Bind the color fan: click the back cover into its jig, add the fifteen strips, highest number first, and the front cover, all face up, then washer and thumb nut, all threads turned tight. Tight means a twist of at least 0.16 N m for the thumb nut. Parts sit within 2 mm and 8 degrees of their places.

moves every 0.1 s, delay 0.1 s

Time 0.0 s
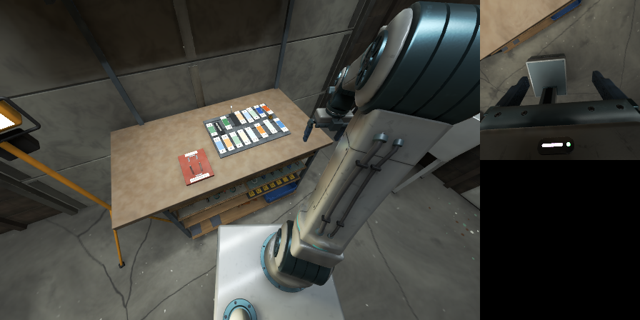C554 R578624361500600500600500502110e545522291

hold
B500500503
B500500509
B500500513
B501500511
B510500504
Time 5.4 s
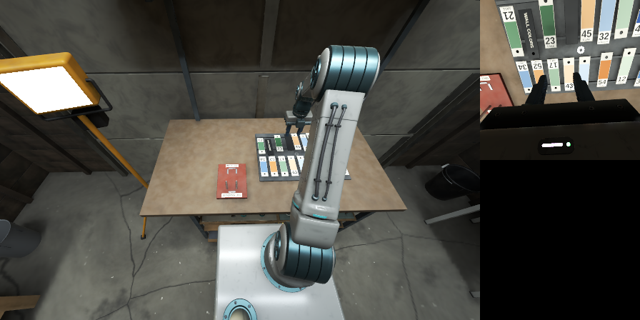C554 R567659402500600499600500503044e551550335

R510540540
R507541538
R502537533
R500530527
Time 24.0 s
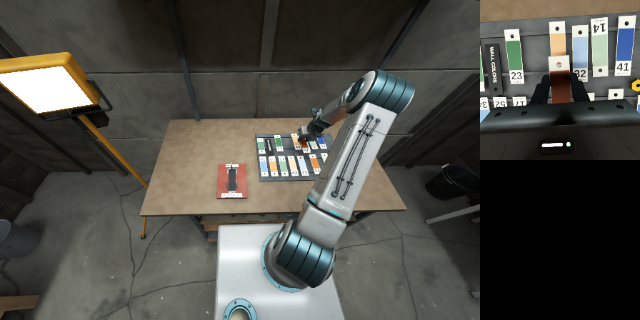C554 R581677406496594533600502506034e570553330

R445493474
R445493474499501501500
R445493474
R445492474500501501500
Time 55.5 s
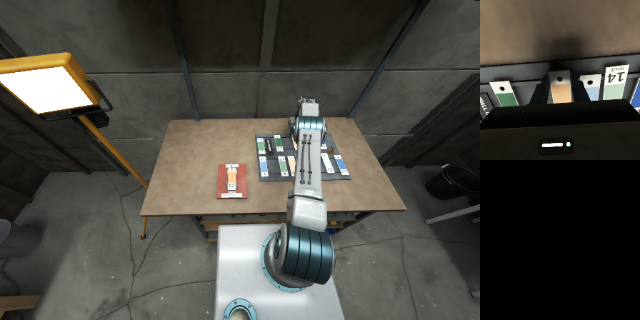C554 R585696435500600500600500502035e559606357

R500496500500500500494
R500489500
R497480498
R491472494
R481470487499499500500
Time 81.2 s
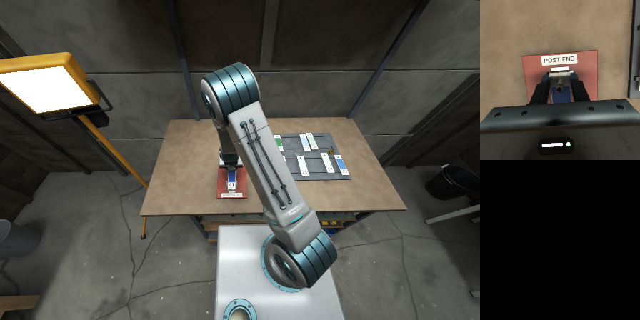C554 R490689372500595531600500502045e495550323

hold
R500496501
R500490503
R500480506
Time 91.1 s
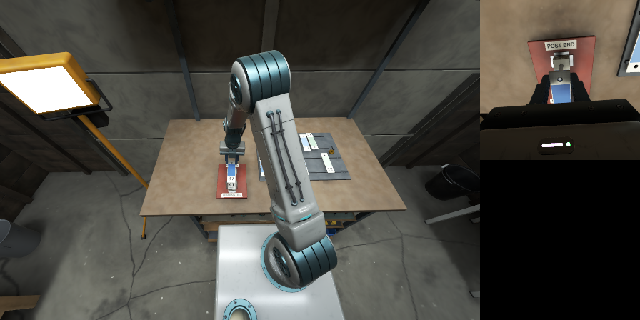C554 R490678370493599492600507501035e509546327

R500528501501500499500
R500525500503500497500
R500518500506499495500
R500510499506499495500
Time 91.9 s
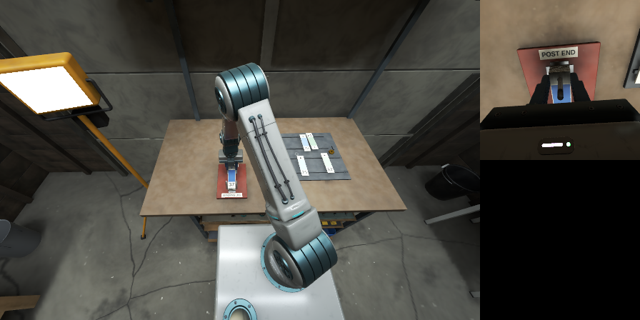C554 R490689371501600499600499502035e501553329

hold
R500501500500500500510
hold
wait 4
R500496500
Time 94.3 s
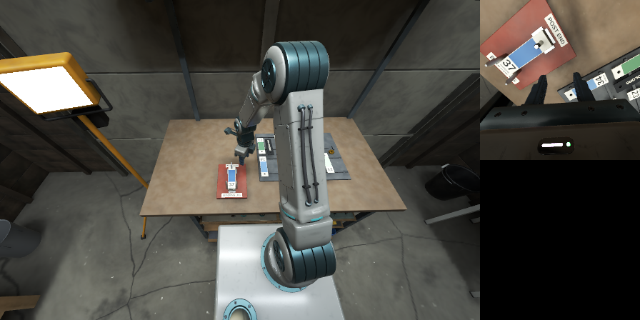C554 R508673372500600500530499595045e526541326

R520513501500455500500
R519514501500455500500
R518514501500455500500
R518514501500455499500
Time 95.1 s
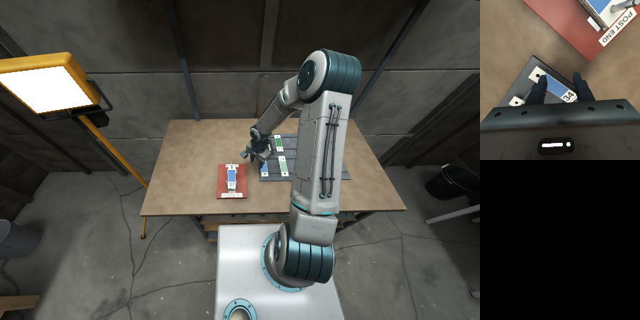C554 R523684372500600500419500558045e548549334

R521510502500455500500
R520509501500460500500
R517508501500468500500
R510505500500480500500
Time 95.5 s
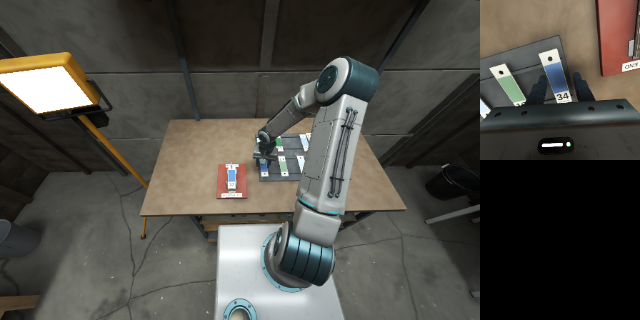C554 R531688373500600500400500506045e559554336

R504502500500491500500
hold
R500500500
hold
R500501499
R500506492
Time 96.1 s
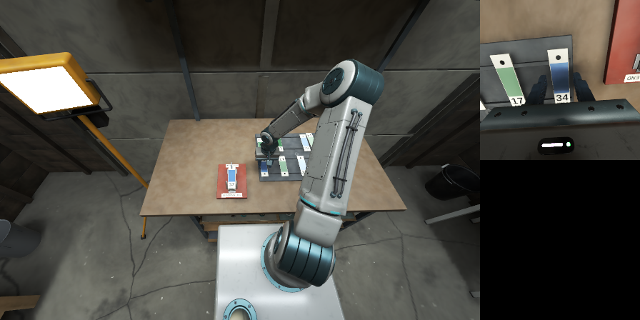C554 R532688373500600500400500498045e560554336

R501512485
R501515483
R501514485
R500511490500499500500
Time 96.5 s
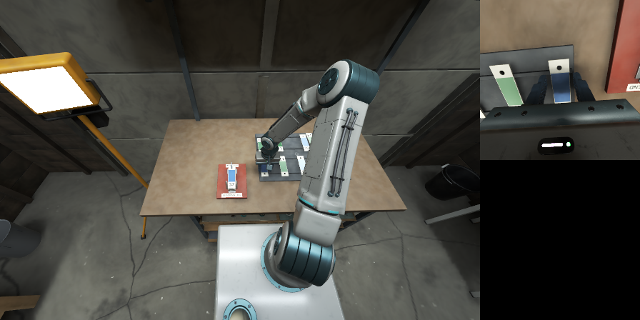C554 R533693368500600500400500498045e557555337

R500508495
R500504498
hold
hold
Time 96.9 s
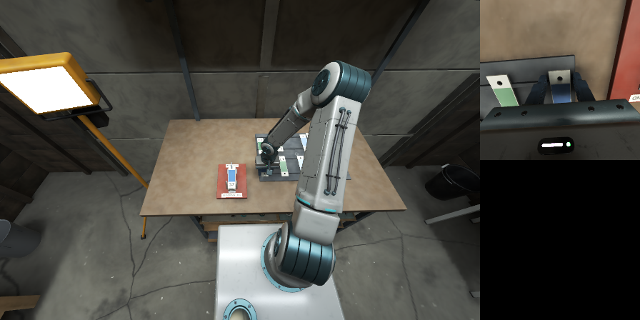C554 R533695366500600500400500498045e556556338

hold
hold
R500500500500500500485
hold
hold
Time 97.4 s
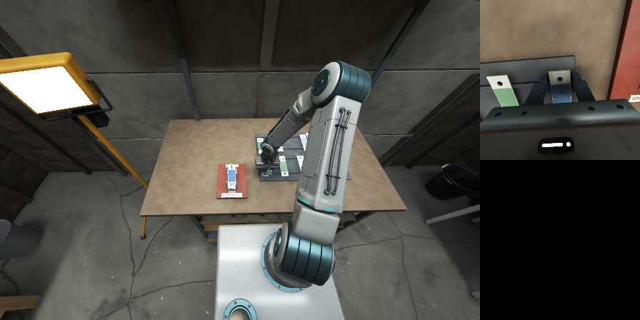C554 R533695366500600500400500498035e556556338

hold
R500497500
R500490500500500500494
R500483500
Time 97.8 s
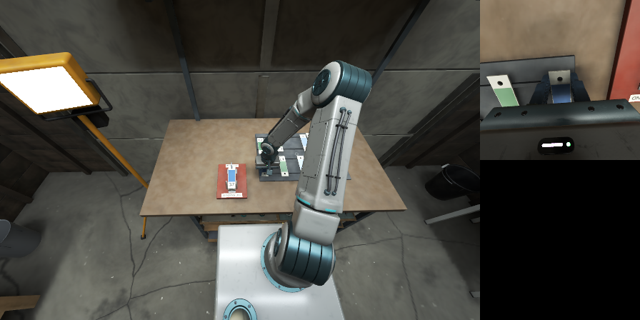C554 R533694365500600500400500498035e557555337

R500479500
R500478500500505500500
R500478500500513500500
R499478500501525499500
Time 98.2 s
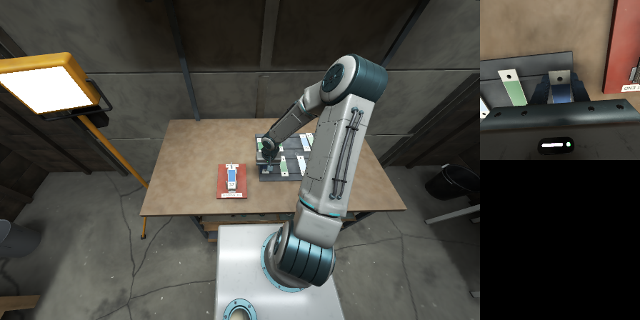C554 R532685366500600500400500505035e558549332

R497478500501535499500
R493479500501542499500
R490481499500544499500
R487484499500545499500e471486490
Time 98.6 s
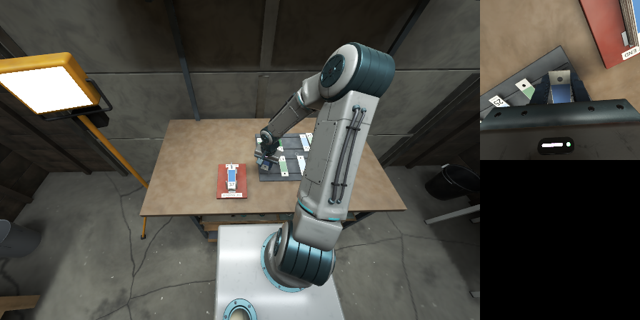C554 R530677366502600501417501556035e551542326

R483486500500545499500
R480488500500545499500
R479491500499545498500
R479494500499545499500
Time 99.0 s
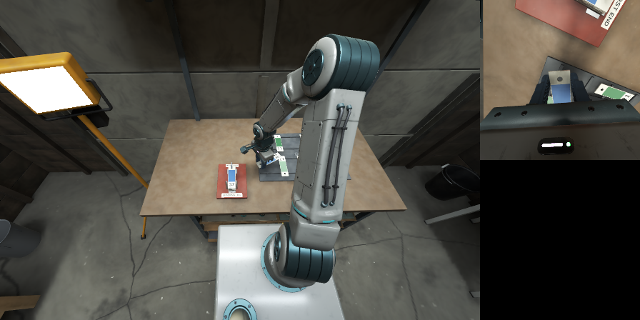C554 R523672366504600498466503594035e539538324

R478496500499544499500
R478498499499544499500
R477499500499545499500
R477501500498545499500
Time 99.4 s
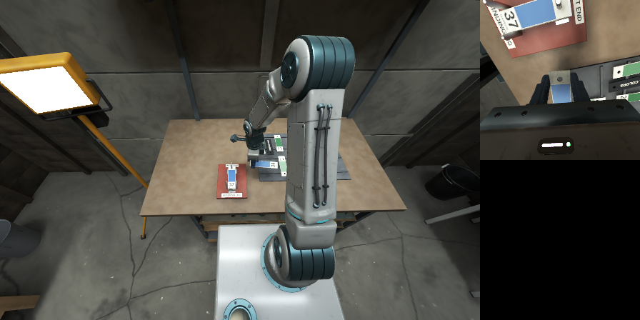C554 R514671366503600495528504596035e529538323

R477502499498545500500
R477502499499545500500
R477502499499545500500
R476502500498545500500
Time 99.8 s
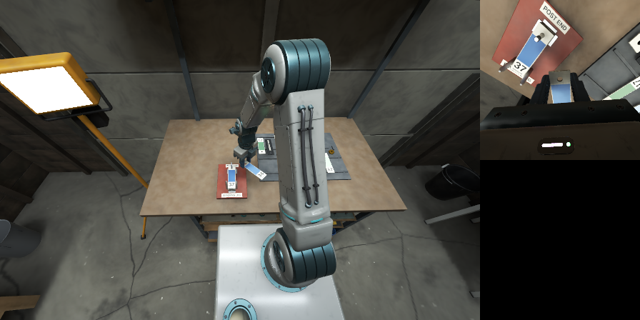C554 R505672365500600492579505561035e521539324

R476502501498545501500
R476502500498540501500
R477502500499531501500
R479502500500520501500
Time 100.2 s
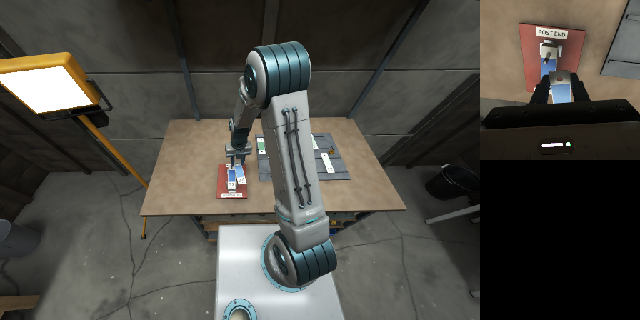C554 R495672366494599491599506511035e514541323

R483502500500510500500
R489501500
R495500500
hold
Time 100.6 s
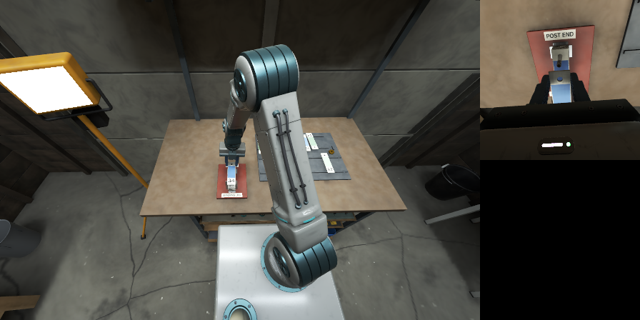C554 R490673366494599492600506502035e511542323

hold
R500500500
R500500501
R500501507
R500502512
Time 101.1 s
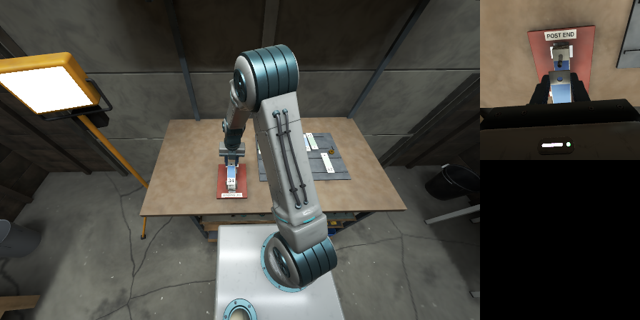C554 R490673366494599492600506502035e511542323

R500503512
R500504508
R500504504
R500506501
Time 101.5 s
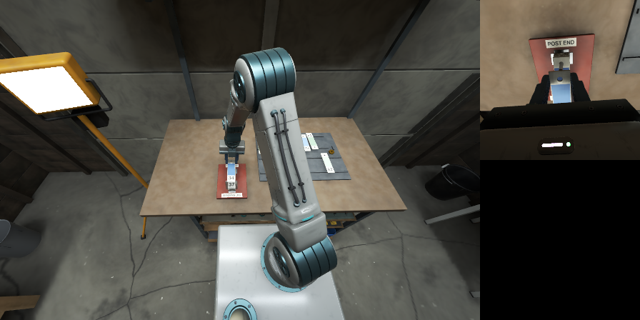C554 R490674370494599492600506502035e511544326

R500510500
R501514500
R500520501
R500524500501500500500
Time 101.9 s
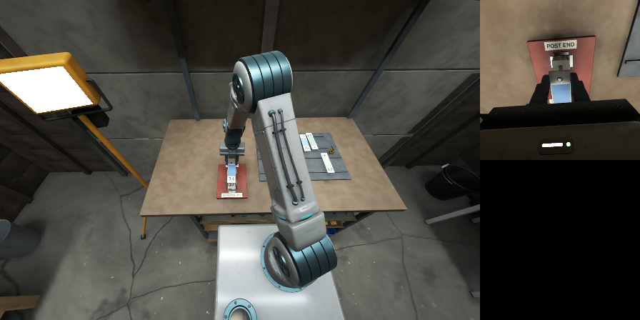C554 R490679370494599492600506502035e510548329

R500523500504500497500
R500517500506500495500
R500510500506500495500
R500506499504500497500
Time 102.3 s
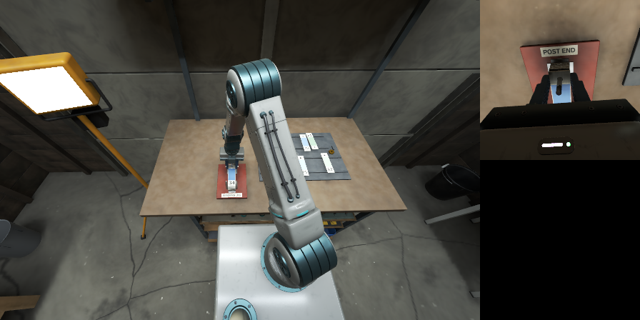C554 R490687371498600497600502502035e504552330

hold
R500501500500500499500
hold
hold
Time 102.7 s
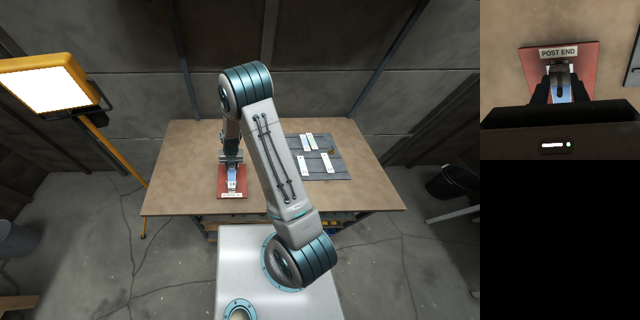C554 R490688370501600499600499502035e502552329

R500501500500500500510
hold
hold
hold
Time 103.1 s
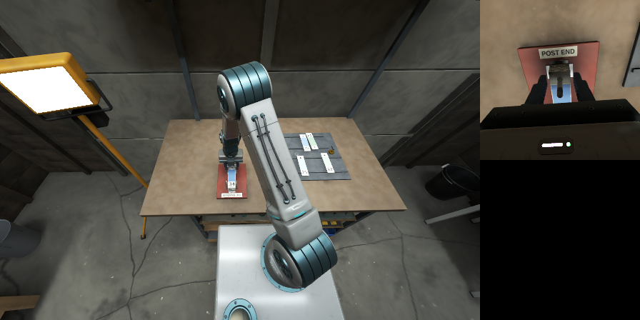C554 R490688370501600499600499502045e502552329

R500498500
R500493502
R500486504
R500474508
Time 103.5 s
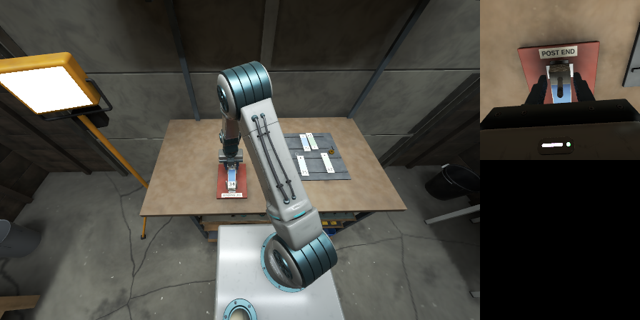C554 R490687371501600499600499502045e503550328

R503466511
R516467515
R532475517
R546485518
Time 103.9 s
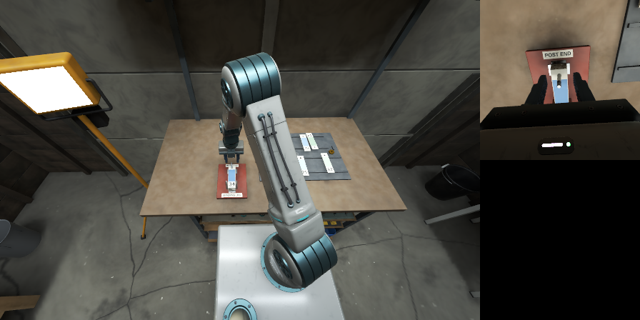C554 R494675376501600499600499502045e509544325

R551493518
R553500519
R552503522501500500500
R551505524
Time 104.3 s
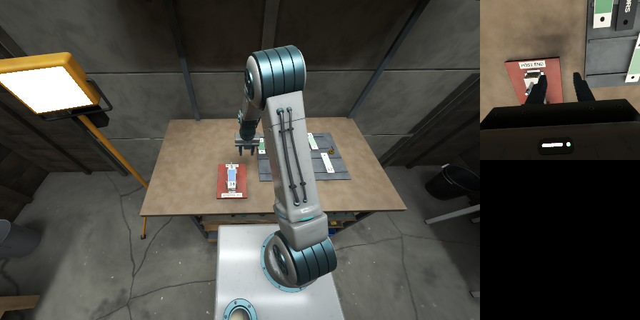C554 R514672383500600499600500502045e520544329

R550507525
R550508526
R550508526
R550507526501500500500
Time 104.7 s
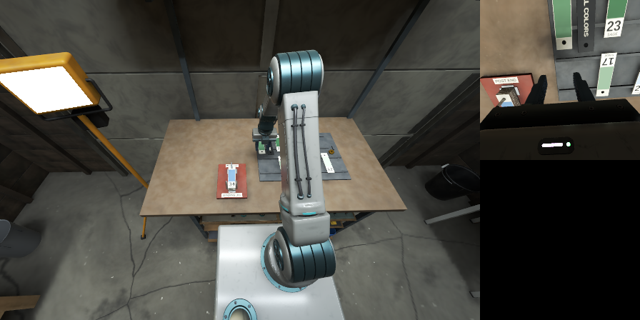C554 R535675393500600500600500502045e532550336

R549507525
R549507526
R550507526
R550507526e524523514
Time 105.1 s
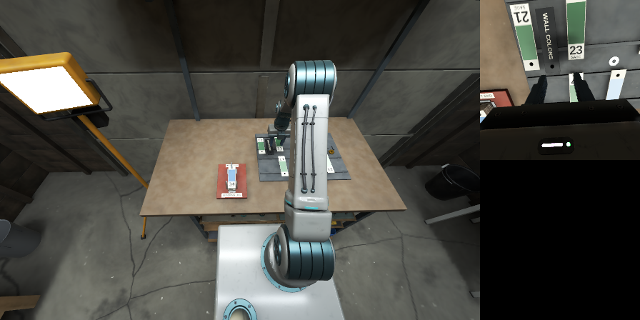C554 R554678403500600500600500502045e543558342

R550507525501500500500
R549507526
R550507526
R549510526
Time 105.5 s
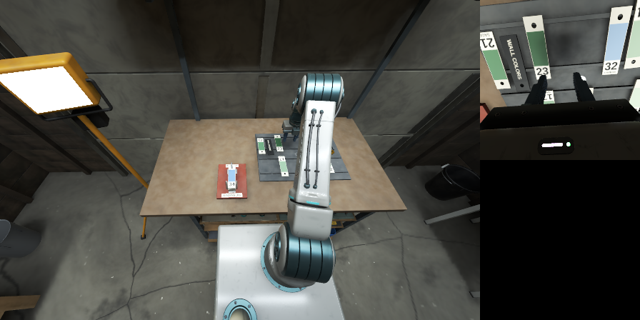C554 R574681413500600501600500502045e554569347

R547513524
R542514521501501500500
R534513517
R523510512
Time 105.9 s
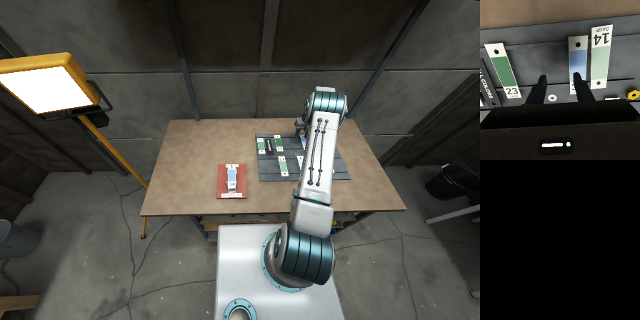C554 R592686422500600501600500502045e564585351

R514507508
R508503504
R503501501
hold
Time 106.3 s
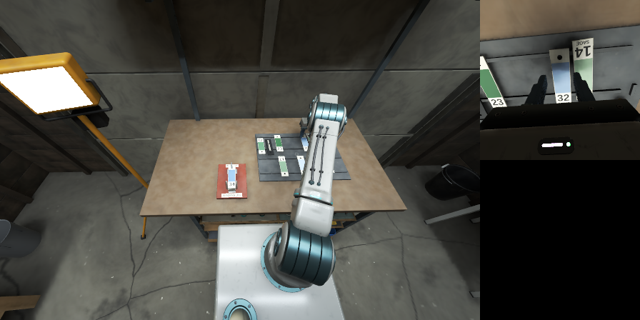C554 R598688425500600501600500502045e567590352

R499500500
hold
R499502504501500501500
R499504511501499503500
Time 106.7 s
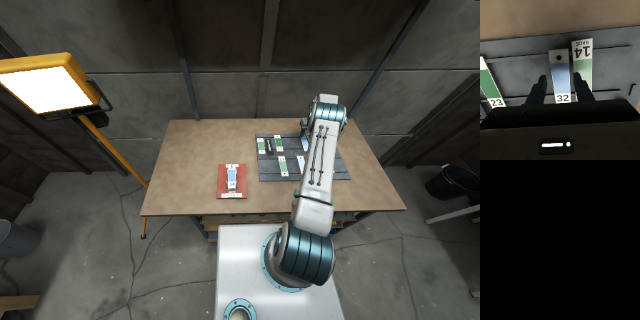C554 R598689425500600501600500502045e567591352

R499507517500499505500
R499508519500500505500
R498509514501500504500
R499509507
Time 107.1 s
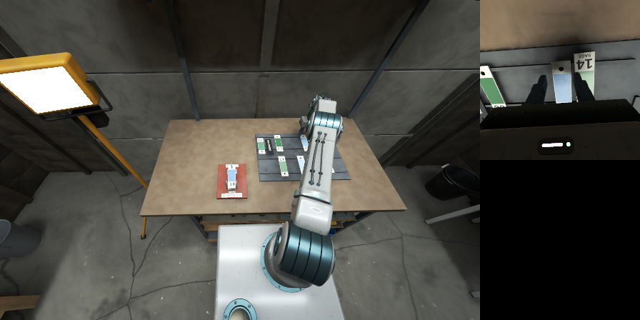C554 R597691432494600502600506502045e569605353

R500508502
R500507500
R501504500
R503502500
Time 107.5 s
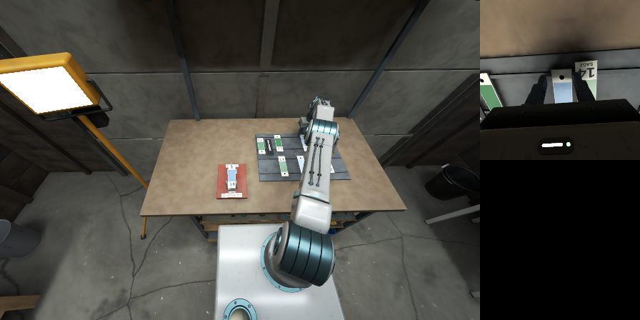C554 R597694433493600503600507503045e570608353

R506502500
R507502500
R506499499
R504494499
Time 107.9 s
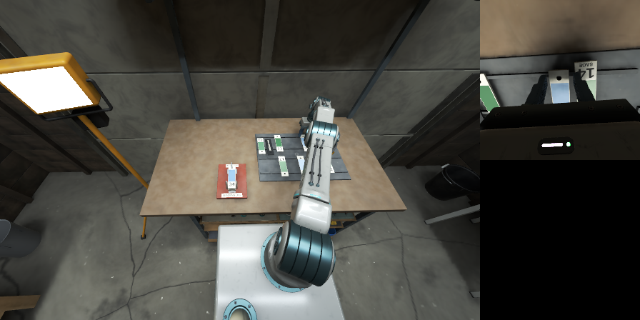C554 R599694433493600503600507503045e571610353

R501490496
R497489490499500497500
R495490484499500495500
R494490482499500494500
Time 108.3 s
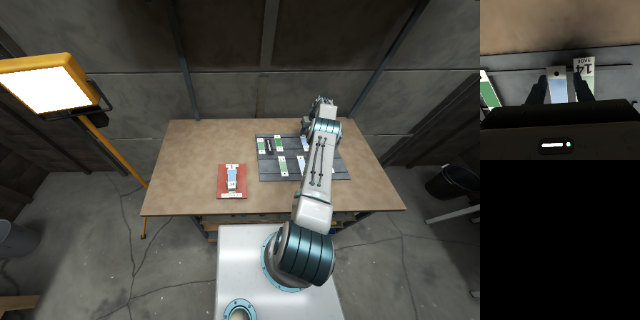C554 R599691430495600502600505503045e569599353

R497492485500501495500
R499496492
hold
hold
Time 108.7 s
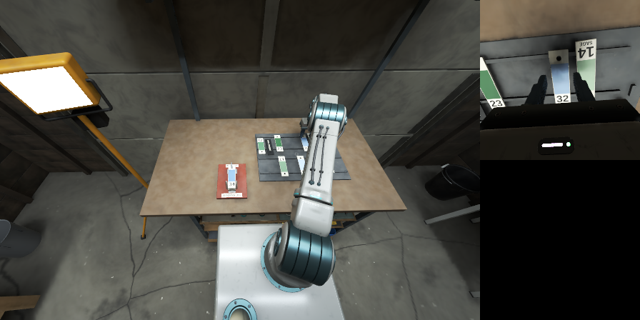C554 R598688425500600502600500502045e566590352

hold
R498506507
R497513514500499500500
R498517517
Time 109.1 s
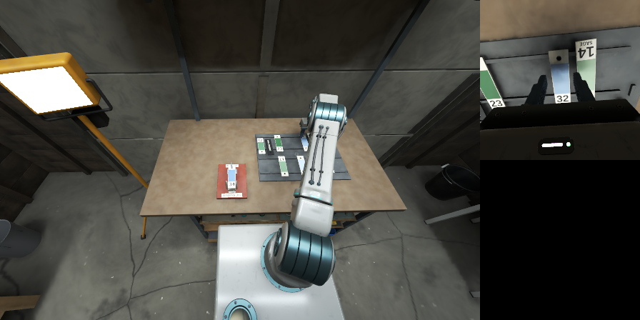C554 R598690427500600502600500502045e566595353

R500514514
R500510508
R500507504
R500504502
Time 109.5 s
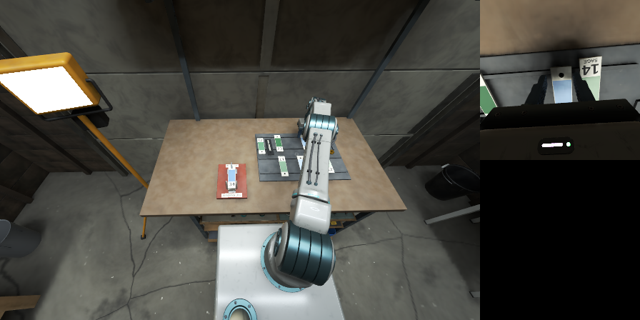C554 R597695432500600502600500503045e566605354

hold
hold
hold
R500500500500500500485
